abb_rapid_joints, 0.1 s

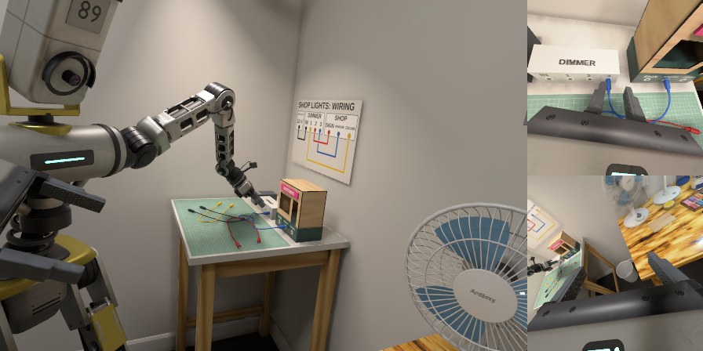R joints 28 36 5 144 -102 87 27, 370 -135 1090, 55 72 -43, 64 -69 -32, 110. L joints 150 49 107 104 -65 -48 38, 220 690 892, 60 43 -68, 59 -81 0, 31. Torso joints 374. Base. Camera 704 -347 1256, -41 88 -21, 89 44 9
T_ROB_R: MoveAbsJ [28.2,36.4,5.4,143.8,-102.1,87.5,27.4], vmax, fine, tool0;
T_ROB_R: g_MoveTo 110.0;
T_ROB_L: MoveAbsJ [149.7,49.0,106.7,104.0,-65.3,-48.2,37.8], vmax, fine, tool0;
T_ROB_L: g_MoveTo 31.2;
Set_torso [373.5];
Set_base [0.0,0.0,0.0];

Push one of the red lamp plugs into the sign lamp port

T_ROB_R: MoveAbsJ [28.0,36.4,5.4,143.8,-102.2,87.4,27.2], vmax, fine, tool0;
T_ROB_L: MoveAbsJ [148.3,48.6,104.1,103.0,-74.0,-55.7,38.8], vmax, fine, tool0;
Set_base [0.1,0.2,0.0];
